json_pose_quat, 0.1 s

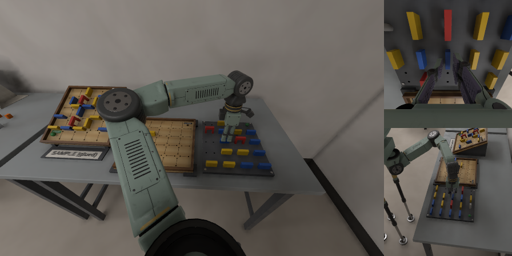R 676 -128 64, 0 0 -100, -100 0 0, 22. Base. Camera 239 5 495, 74 4 -67, 6 -100 0
{"arm": {"position": [0.676, -0.128, 0.064], "rotation": [0.000, 0.708, -0.706, 0.001], "gripper": 0.022}, "base": [0.000, 0.000, 0.000]}

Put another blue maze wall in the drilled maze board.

{"arm": {"position": [0.676, -0.128, 0.051]}}
